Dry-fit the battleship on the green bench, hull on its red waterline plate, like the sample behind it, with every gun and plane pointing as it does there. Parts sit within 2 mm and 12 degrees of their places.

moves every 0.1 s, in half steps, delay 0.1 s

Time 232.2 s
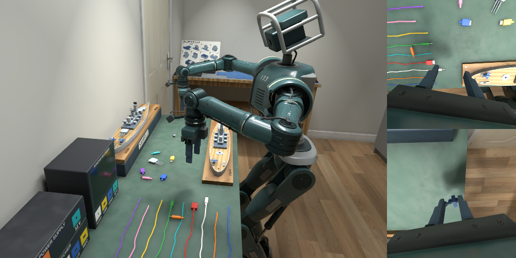C525 R486645642501600500491500600031e554584674 L503627469500600500540500592059e563582425

B499510500
B499514500
B499518500
B498521500
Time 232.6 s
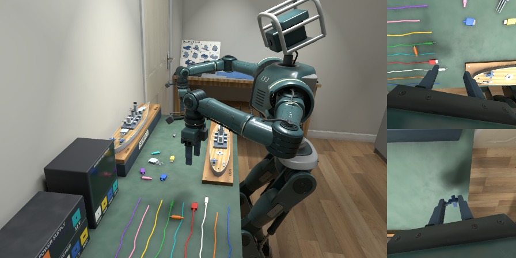C525 R486645638501600500491500600031e554584670 L503627464500600500540500592059e563582421

B498525500
L500500500 B498528500
B498530500
B497533500
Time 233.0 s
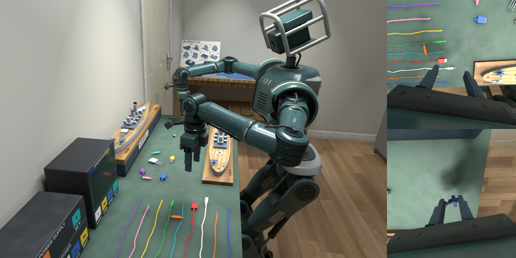C525 R486645627501600500491500600031e553584660 L502627454500600500540500592059e563582411

B497535500
B497537500
B497538500
B497540500
